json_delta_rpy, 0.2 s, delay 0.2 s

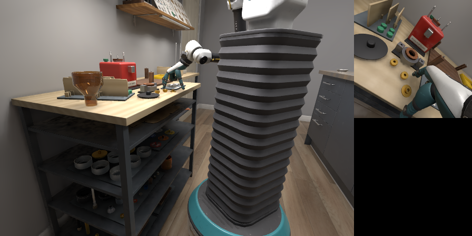R 255 -332 868, 0 0 -100, 64 -77 0, 96, tips 15 -12 123, 23 101 126, 6 105 125, -10 40 66, -21 39 60. Base. Camera 720 560 1025, -46 -83 -32, -88 48 2

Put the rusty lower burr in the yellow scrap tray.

{"arm": {"position": {"x": 7.8, "y": -7.2, "z": 33.1}, "grip": 0.76, "middle": {"middle_x": -0.1, "middle_y": -6.8, "middle_z": 0.0}}}
